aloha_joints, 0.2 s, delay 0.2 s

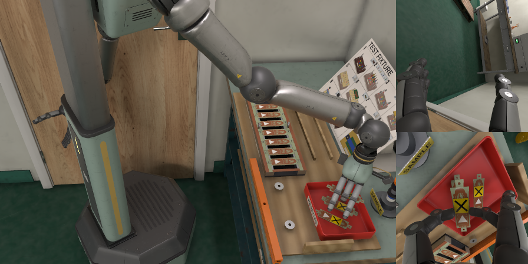R joints 31 25 31 43 49 -83 66, 433 -664 857, -14 -7 -99, -88 -44 15, 23, tips 0 -22 129, 23 84 143, 0 19 131, -23 81 144. L joints 5 -6 120 33 58 4 -150, -218 253 655, -87 -17 -47, -50 39 77, 126, tips 0 76 145, 23 -74 147, 0 -74 147, -23 -74 147. Torso joints 903. Base. Camera -353 -1021 1845, 39 58 -71, 85 -53 3
[0.094, -0.099, 2.098, 0.572, 1.018, 0.071, -2.621, 1.00, 0.000, 0.076, 0.145, 0.023, -0.074, 0.147, 0.000, -0.074, 0.147, -0.023, -0.074, 0.147, 0.534, 0.431, 0.543, 0.752, 0.852, -1.442, 1.154, 0.18, 0.000, -0.022, 0.129, 0.023, 0.084, 0.143, 0.000, 0.019, 0.131, -0.023, 0.081, 0.144, 0.903, 0.000, 0.000, 0.000]

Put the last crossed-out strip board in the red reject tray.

[0.094, -0.099, 2.098, 0.572, 1.018, 0.071, -2.621, 1.00, 0.000, 0.076, 0.145, 0.023, -0.074, 0.147, 0.000, -0.074, 0.147, -0.023, -0.074, 0.147, 0.591, 0.438, 0.644, 0.563, 0.709, -1.262, 1.241, 0.07, 0.000, -0.017, 0.126, 0.023, 0.089, 0.140, 0.000, 0.011, 0.127, -0.023, 0.080, 0.144, 0.903, 0.000, 0.000, 0.000]
